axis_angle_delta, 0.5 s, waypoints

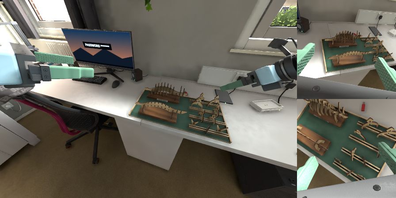R 544 -371 964, 58 27 -77, 33 -94 -8, 110. L 495 155 1083, 66 -66 -37, -71 -70 0, 110. Base. Camera 238 -7 1181, 76 -6 -65, -8 -100 0

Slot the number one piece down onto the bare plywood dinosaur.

right position: 0.1 -1.6 -0.2; rotation: -0.95 -0.12 -0.27 5.0
left position: 0.0 0.0 0.0
base: 0.0 0.0 0.0
